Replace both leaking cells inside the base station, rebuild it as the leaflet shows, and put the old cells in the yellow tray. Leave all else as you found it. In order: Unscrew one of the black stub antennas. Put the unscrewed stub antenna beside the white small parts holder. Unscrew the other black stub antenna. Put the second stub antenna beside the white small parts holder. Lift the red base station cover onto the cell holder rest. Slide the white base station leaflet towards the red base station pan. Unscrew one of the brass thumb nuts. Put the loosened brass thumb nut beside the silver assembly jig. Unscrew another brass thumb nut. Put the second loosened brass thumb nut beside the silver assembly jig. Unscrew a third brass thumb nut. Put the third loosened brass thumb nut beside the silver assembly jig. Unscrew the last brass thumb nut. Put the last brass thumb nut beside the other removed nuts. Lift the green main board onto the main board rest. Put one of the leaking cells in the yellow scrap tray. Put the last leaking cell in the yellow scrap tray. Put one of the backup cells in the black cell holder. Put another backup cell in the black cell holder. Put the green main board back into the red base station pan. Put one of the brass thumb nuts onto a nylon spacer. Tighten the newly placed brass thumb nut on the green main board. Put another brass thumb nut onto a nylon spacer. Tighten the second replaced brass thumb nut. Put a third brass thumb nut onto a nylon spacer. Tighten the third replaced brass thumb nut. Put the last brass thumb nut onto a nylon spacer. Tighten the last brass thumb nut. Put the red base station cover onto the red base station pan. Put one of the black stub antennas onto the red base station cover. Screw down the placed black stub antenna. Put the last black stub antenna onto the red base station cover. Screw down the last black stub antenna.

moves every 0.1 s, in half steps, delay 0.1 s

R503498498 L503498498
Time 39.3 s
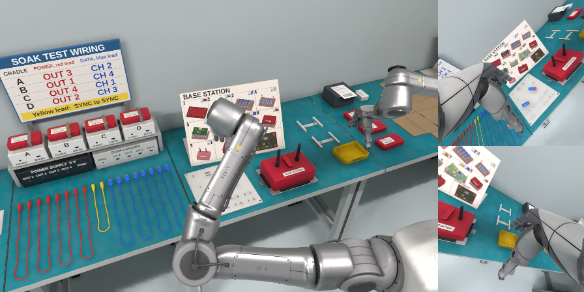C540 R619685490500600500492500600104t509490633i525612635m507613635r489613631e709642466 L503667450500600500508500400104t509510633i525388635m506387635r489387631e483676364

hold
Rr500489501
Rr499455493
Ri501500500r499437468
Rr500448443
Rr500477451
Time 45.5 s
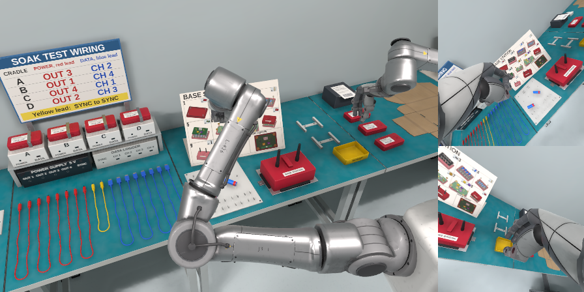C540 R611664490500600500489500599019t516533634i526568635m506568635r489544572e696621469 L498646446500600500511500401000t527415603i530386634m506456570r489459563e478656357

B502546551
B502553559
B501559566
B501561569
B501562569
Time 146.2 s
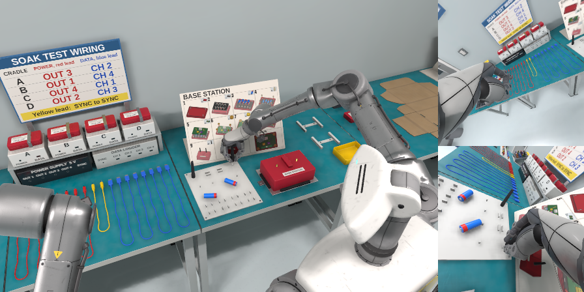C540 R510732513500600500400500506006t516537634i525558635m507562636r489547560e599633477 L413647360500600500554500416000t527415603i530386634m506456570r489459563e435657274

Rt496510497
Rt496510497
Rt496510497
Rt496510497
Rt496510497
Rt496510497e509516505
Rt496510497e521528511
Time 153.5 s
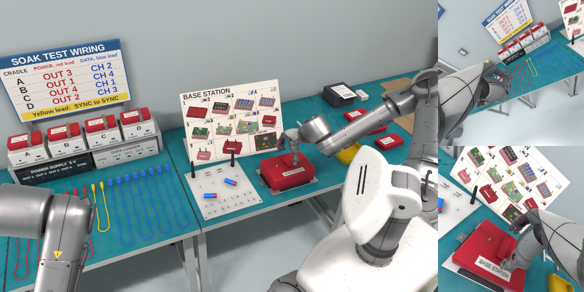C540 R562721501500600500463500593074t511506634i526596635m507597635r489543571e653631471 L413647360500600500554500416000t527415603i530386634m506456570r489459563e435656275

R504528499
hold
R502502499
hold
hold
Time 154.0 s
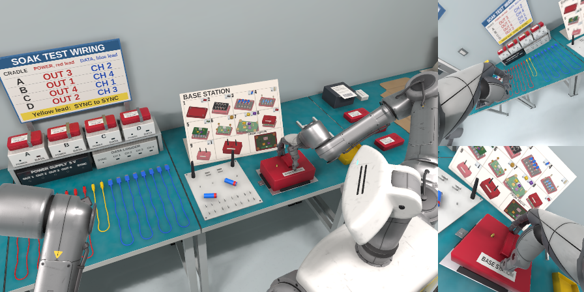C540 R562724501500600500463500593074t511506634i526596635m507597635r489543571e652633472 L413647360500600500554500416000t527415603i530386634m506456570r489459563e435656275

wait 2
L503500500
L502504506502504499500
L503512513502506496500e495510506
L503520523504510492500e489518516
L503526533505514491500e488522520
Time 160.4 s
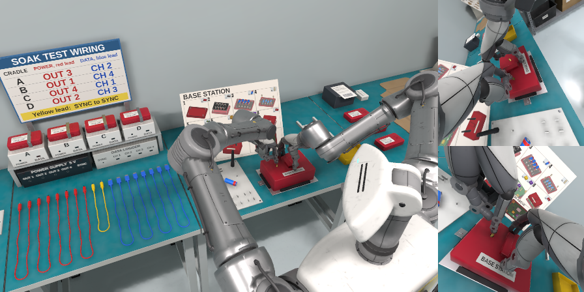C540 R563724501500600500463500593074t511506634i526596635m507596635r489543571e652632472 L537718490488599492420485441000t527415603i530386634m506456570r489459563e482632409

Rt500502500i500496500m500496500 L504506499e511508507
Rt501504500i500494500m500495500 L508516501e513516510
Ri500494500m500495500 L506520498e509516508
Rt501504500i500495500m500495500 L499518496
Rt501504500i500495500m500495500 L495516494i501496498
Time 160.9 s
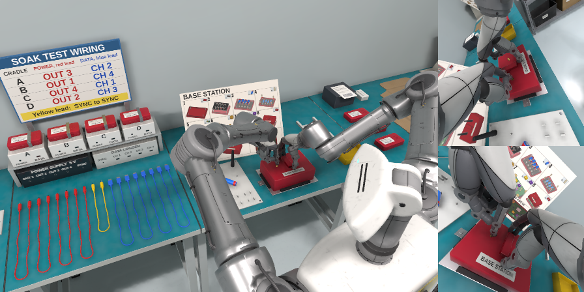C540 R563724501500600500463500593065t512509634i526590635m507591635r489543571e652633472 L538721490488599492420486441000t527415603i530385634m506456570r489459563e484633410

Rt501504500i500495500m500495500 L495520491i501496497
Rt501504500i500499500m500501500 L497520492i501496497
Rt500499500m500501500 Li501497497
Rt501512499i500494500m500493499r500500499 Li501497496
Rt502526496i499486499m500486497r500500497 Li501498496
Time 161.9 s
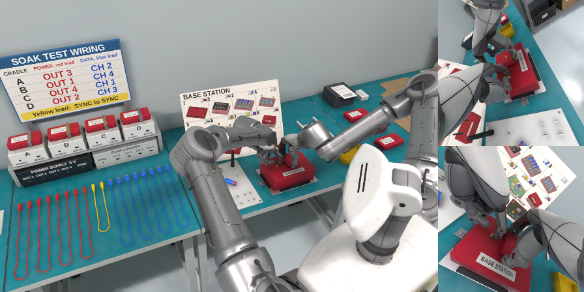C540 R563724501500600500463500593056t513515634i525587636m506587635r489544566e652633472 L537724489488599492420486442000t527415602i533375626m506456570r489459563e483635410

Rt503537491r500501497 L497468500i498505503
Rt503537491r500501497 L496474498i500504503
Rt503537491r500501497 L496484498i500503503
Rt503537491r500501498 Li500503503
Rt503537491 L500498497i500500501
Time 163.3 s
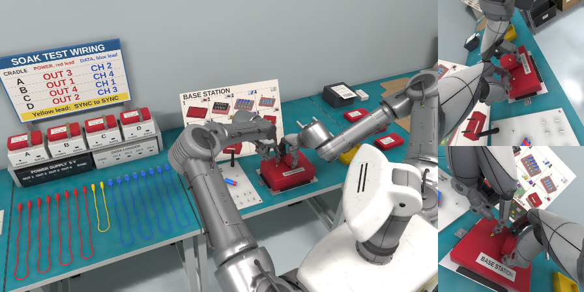C540 R563724501500600500463500593056t513515634i526587636m506586635r489547560e652633472 L536720490488599492420485441000t527415602i531382631m506456570r489459563e482633409

Rt502537491 L498520494e504512505
Rt502537491 L498516494e500514503
Rt502537491 L497520492e501516504
Rt502537491 L497518492
Rt502537491
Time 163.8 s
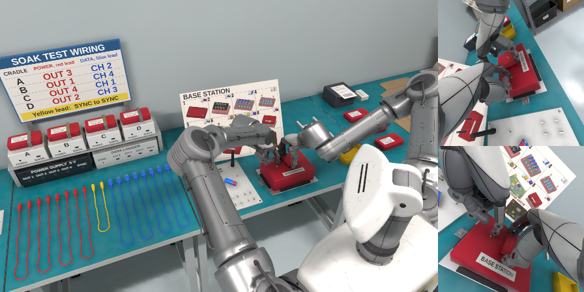C540 R563724501500600501463499593056t513515634i526587636m506587635r489547560e652633472 L536723489490599494420488441000t527415602i531380630m506456570r489459563e481634409

Rt502537490m500482495
Rt502537490
Rt502537491 Li500503502
Rt501536491m500482495
Rt501536491 Li500504502
R499496498t501537491
R499492498t501537491 Li500505502
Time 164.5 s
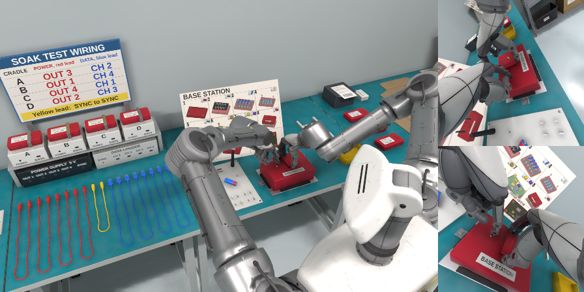C540 R563724501500600500463500593056t513515634i526587636m507587635r489547560e652633472 L536723489491599494420489441000t527415602i531380631m506456570r489459563e480634409

R499490498t501537491
R499488498t501537491
R498486497500498500500t501537490 Li500505502
R498484497t501537490
R500486497t501537491
Rt501537491 Li500505502
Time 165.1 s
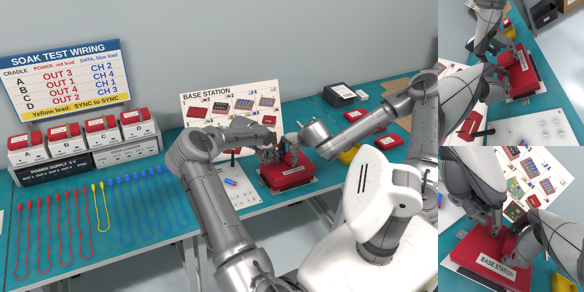C540 R563722501500600500463500593056t513515634i526587636m507587635r489547560e652632471 L536723489491599494420489441000t527415602i531380631m506456570r489459563e480634409

Rt501537491
Rt501537491 Li500506502
Rt501537491
Rt501537491
Rt501537491 L498510494
Rt501537491 L499490496
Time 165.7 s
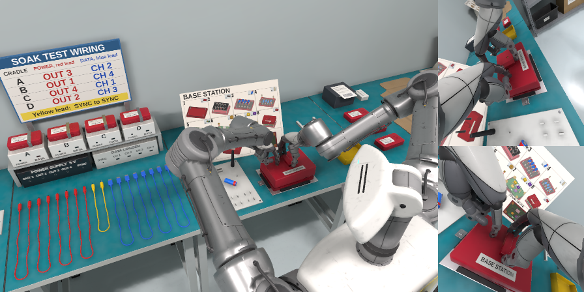C540 R563722501500600500463500593056t513515634i526587636m507587635r489547560e652632471 L536723489491599494420489441000t527415602i531381631m506456570r489459563e480634409

Rt501537491 L495466494i500506503
Rt501537491 L474446480i500505502
Rt501537491 L448436459i500498499e462452464
Rt501537491 L421440440i500496498e437450445
Rt501537491 L404450428i500495498e420462433
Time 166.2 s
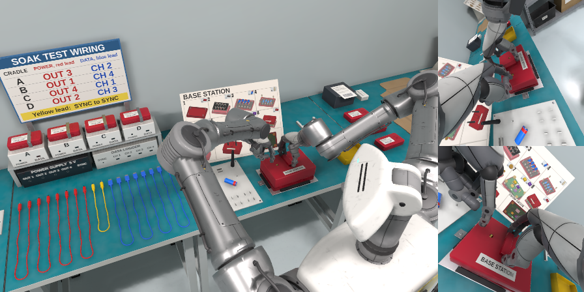C540 R563722501500600500463500593056t513515634i526587636m507587635r489547560e653632471 L529712484488599493420486441000t527415602i531385632m506456570r489459563e477627404

Rt501537491 L394458422e414470422
R499496498t501537491 L396462418e418476417
R500476497t501537491 L401464412e421480412
R500454497t501537491m500482496 L405468407e427484405
R500440497t501537491 L407470403e431488401
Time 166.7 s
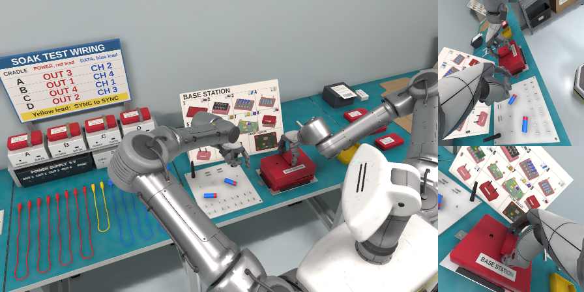C540 R563718501500600500463500593056t513515634i526587636m507587635r489547560e654629470 L501702462488599493420486441000t527415602i531381631m506456570r489459563e452616378

R503438500t501537491 L407472400e438494397
R508448519t501537491i497480496 L407474400e442498393
R516462543t501537491 L407476400e448504391
R529480576t501537491 L408476401e456508387
R539492599t501537491 L411476402e463512387
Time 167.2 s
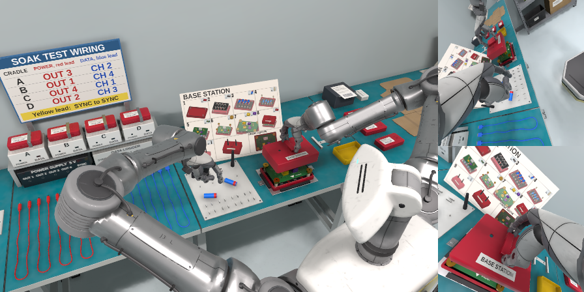C540 R566707510500600500463500593056t513515634i526586635m508587636r489547560e658625466 L477695437488599493420486441000t527415602i531381631m506456570r489459563e437614348

R545498610t501537491 L411474402e471514388
R547498613t501537491 L410474400e480514389
R547498613t502537491 L410476400e486518394
R545498614t502537491 L414476405e492518402
R544498615t502537491 L424478418e499516420
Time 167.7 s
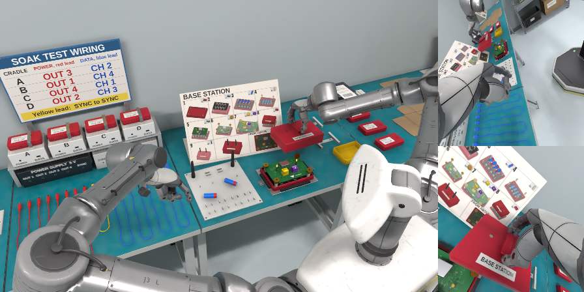C540 R578707540500600499462501593056t513515634i526586635m508587636r489547560e657626467 L454689412488599494420486441000t527415602i531381631m506456570r489459563e432619318

R545500614t502537491 L437482432e502514438
R545498614t502537491 L456488450e502510460
R545498614t502537491 L471490466
R545498617t502537491 L484494482
R545502614t502537491
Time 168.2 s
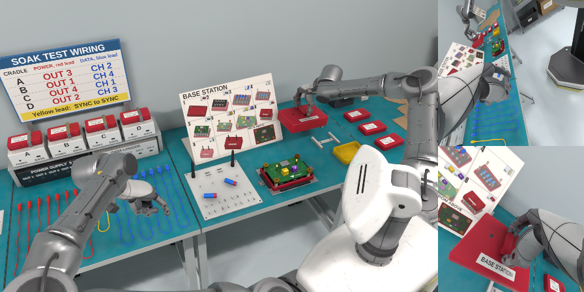C540 R588708566499600499462501593056t513514634i526586635m508586636r489547560e648629472 L443686401488599493420486441000t527415602i531381631m506456570r489459563e432621307

R538518597t502537491
R528538572t502537491
R518560539t502537491
R510574513t502537491e465554517 L502498496
R503572498t502537491
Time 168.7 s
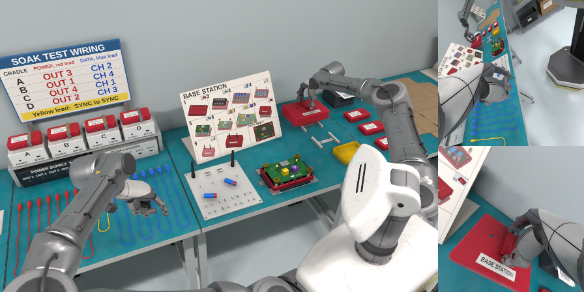C540 R596719586500600499462500593056t513515634i526586635m508586636r489547560e632648481 L443686401488599492420486441000t527415602i531381631m506456570r489459563e432621306

R499558496t502537491
R499540496t502537491
R500524497t502537491
R500508497t502537491
Rt502537491
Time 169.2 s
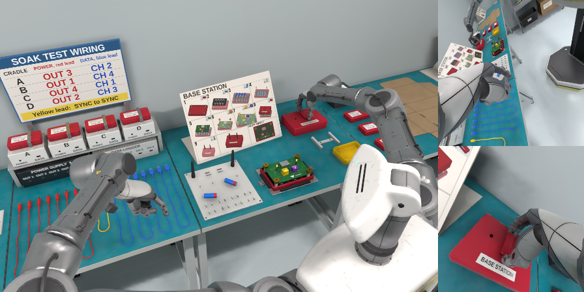C540 R596729586500600500463500593056t513515634i526586635m507586636r489547560e631653482 L443686401488599492420486441000t527415602i531381631m506456570r489459563e432621306

Rt502537491
Rt502537491
Rt502537491
Rt502537491
R499496493t502537491
Rt502537491 L503498498
R499496493t502537491
Rt502537491
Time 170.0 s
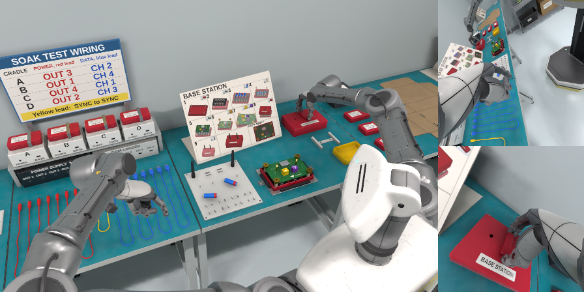C540 R596729586500600500463500593056t513515634i526586635m507586636r489547560e631653482 L443686401488599492420486441000t527415602i531381631m506456570r489459563e432621306

Rt502537491
Rt502537491m499482495
Rt500519497i499490499m500491498
Rt500501500i500499500m500499500
Rt500499500i500501500m500501500
R499494496
Rt500501500i500501500m500501500
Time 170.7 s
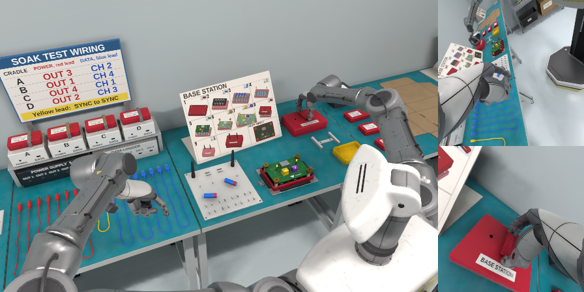C540 R595729586500600500463500593060t512512634i526588635m507588636r489547560e631652482 L443686401488599492420486441000t527415602i531381631m506456570r489459563e432621306

R500494497500498500500t500500499i500501500m500501500
R500482497t499496500i500505500m500505500
R501460494t499493500i500508500m500508500r500498505
R501446494t499492500i500510500m500509500
R502448496i500508500m500507500r500499506
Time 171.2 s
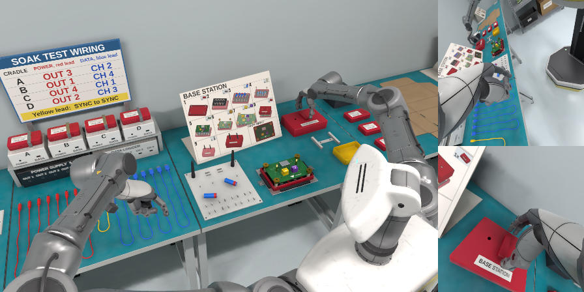C540 R595723586500600500462500592075t511505634i526596636m507596636r489545564e633649481 L443686401488599492420486441000t527415602i531381631m506456570r489459563e432621306

R500464497i500503500m500503500r500499506
Rr500499505
R500496497i500499500
Rt500501500r500499502
hold
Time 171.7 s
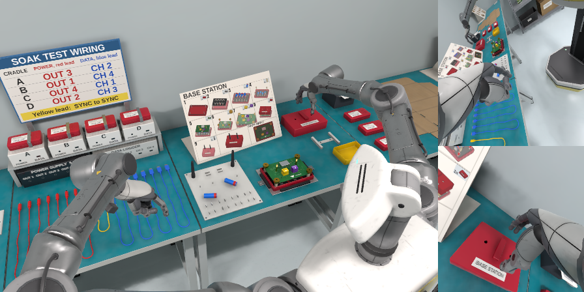C540 R595718586500600500462500592080t511503634i526599636m507599636r489543571e633647481 L443686401488599492420486441000t527415602i531381631m506456570r489459563e432621306

hold
Re501518502
Re510530503
Re512538503
Re510538503
Re507538502
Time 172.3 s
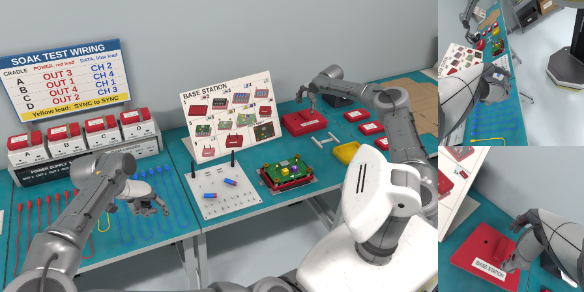C540 R595718586500600500462500592079t511503634i526599636m507599636r489543572e636651481 L443686401488599492420486441000t527415602i531381631m506456570r489459563e432621306

Re504536502
hold
hold
hold
R479500489491508515500t500502500
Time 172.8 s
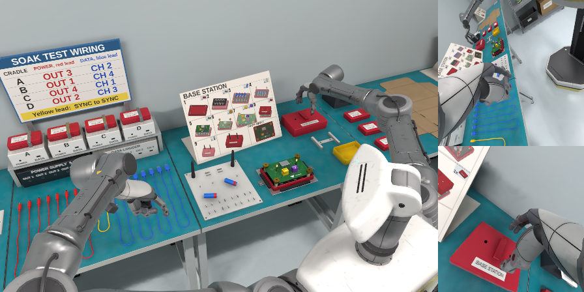C540 R595718586500600500462500592079t511503634i526599636m507599636r489543572e638657481 L443686401488599492420486441000t527415602i531381631m506456570r489459563e432621306

R458502482482514529500t501505501i500496500m499496500
R444506477475518537500t501508501i500493500m499493500
R440506475473520541500t502510500i500490500m500490500
R435506472473522544500t502509500i500490500m500489500
R438506472475520542500t501508500i500489500m500489500
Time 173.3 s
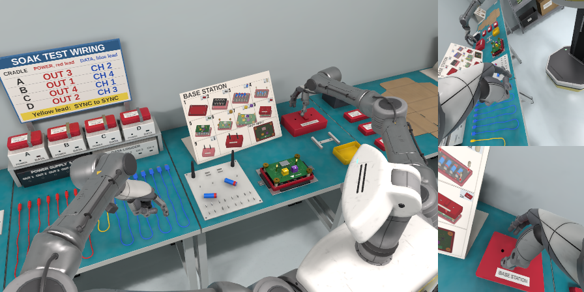C540 R582720581471594484474508596061t512513634i526590636m507590636r489543572e635661481 L443686401488599492420486441000t527415602i531381631m506456570r489459563e432621306

R445506474477516536500t501508500i500489500m500489500
R452506477484512528500t501509500i500495500m500494500
R459506476491508515500t500503500i500495500m500495500
R463506478496504505500t501503500
R466504479t500503499i499496499m500496499r500500499e491494502
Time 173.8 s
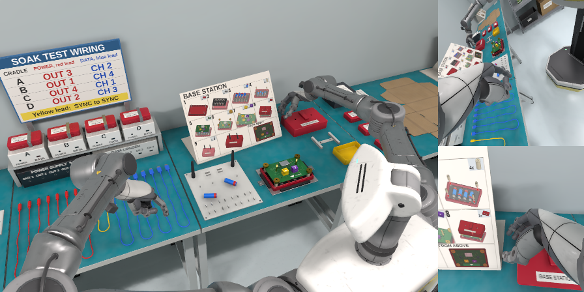C540 R567722575447582476483517597038t514523634i526578636m507577636r489543572e635664481 L443686401488599492420486441000t527415602i531381631m506456570r489459563e432621306

R466504479t501515497i499492499m500492498r500501497
R467502480t500501500i500499500m500499500r500501500
R472506484i500502501m500503501r500500501
R484502489
Rm500502500
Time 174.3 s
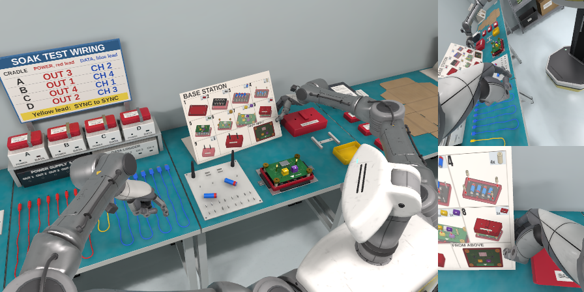C540 R559723571447582476483518597032t515527634i525575636m507575636r489544571e634663482 L443686401488599492420486441000t527415602i531381631m506456570r489459563e432621306

hold
hold
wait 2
Rt500502500i500497500m500498500
Rt501505500i500494500m500495500
Ri500493500m500495500
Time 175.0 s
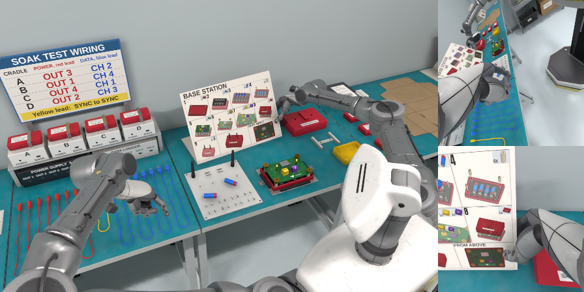C540 R559723571447582476483517597029t515528634i525573636m507574635r489543571e634663482 L443686401488599492420486441000t527415602i531381631m506456570r489459563e432621306

Rt501504500i500493499m500495500
Rt501504500i500493499m500495500
Ri500494500m500495500
Rt501503500m500495500
Rt501504500i500495500m500495500
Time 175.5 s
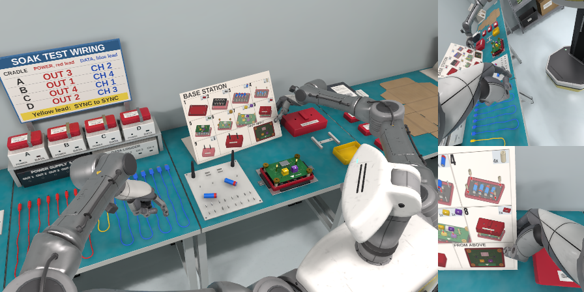C540 R559723571447582476483517597014t516534634i525563636m507566635r489543571e634663482 L443686401488599492420486441000t527415602i531381631m506456570r489459563e432621306

Ri500494500m500495500
Rt501504500i500494500m500495500
Rt501504500m500495500
Rt500499500i500500499m500495500
R500498497501500502500t500503499i500497499m500499499
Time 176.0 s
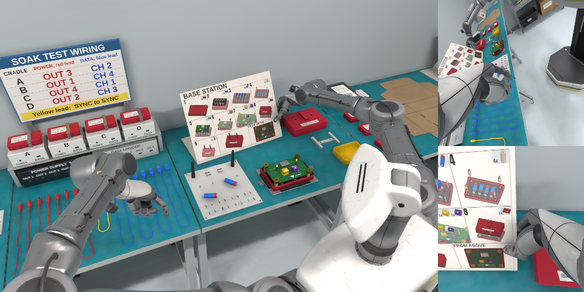C540 R559723571447581476483518597005t516536635i526558636m507558636r489543571e634663482 L443686401488599492420486441000t527415602i531381631m506456570r489459563e432621306

Rt501508498i499495499m500499499r500500499
R500498497t501512497i499494499m500498498r500500497
Rt501513496i498493497m500497498
Rt501513496r500500497
Rt501513496i499496498r500500497
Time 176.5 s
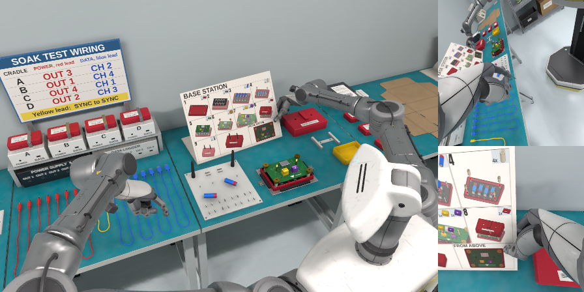C540 R559723571447581475482518597001t516537634i525554635m507555633r489543568e634663482 L443686401488599492420486441000t527415602i531381631m506456570r489459563e432621306

Rt501512496i500498499r500500497
Rt501512496r500500497
Rt501511496i499497499r500501497
Rt501511497r500501497
Rt500511497i499496499m500498499r500501497
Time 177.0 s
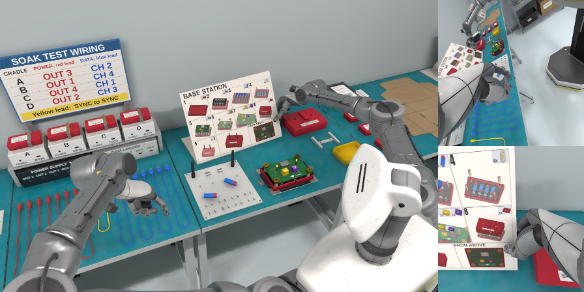C540 R559723571447581475482518597001t517538634i526556635m507556633r489544563e634663482 L443686401488599492420486441000t527415602i531381631m506456570r489459563e432621306

Rt500510497
R501498494t500511497r500501498
R503496485503504500500t500511497r500502499
R504498472502506499500t500511497m499498499
R503498465500508500500t500510497
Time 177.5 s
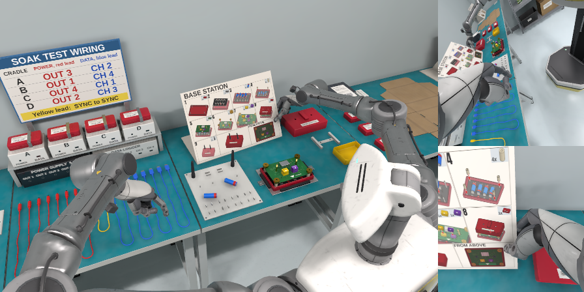C540 R560723568447581477485518597000t517539634i526555635m507556634r489546560e638661481 L443686401488599492420486441000t527415602i531381631m506456570r489459563e432621306

R502500463501510502500t500509497m499496498
R505500464501510502500t500509497
R503498462500508500500t500509497
R503496465500508500500t500509497
R503496465503510500500t500509497e522486493
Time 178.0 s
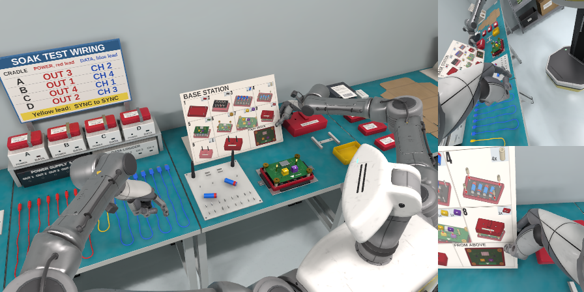C540 R560723560445581481492518598000t517539634i526555635m506556634r489547560e647657478 L443686401488599492420486441000t527415602i531381631m506456570r489459563e432621306

R505496464503510500500t500509497e524488492
R503498462501508502500t500510497e519490492
R504498466500508500500t499510497i499497499e519500492
R504498472500508500500t499509497e514502495
R502496483t499509497
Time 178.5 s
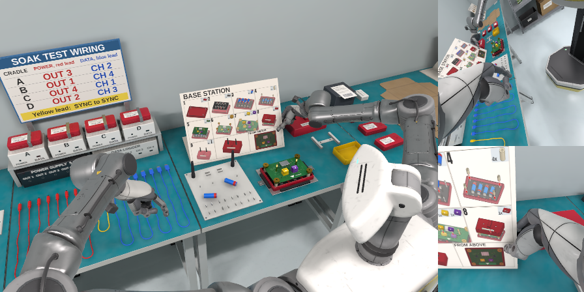C540 R561723552443581486501518598001t517539634i525555635m506556634r489547560e654654475 L443686401488599492420486441000t527415602i531381631m506456570r489459563e432621307

Rt499509497
Rt499510497
Rt499509497
Rt499507498i499498499 L500500497
Rt500502500i500499500m500499500
